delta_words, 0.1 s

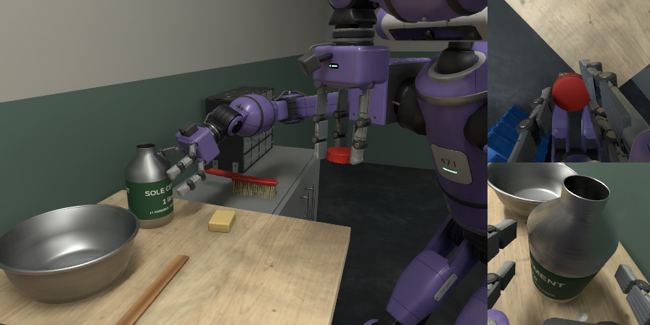R -208 309 824, -65 43 -63, -69 0 72, 128. L 168 173 597, 0 100 0, -61 0 80, 40. Camera 411, 0 31 95, 100 1 0

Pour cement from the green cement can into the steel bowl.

R left 16 down 10 near 16 open 1 L right 0 tipaway 0 close 9
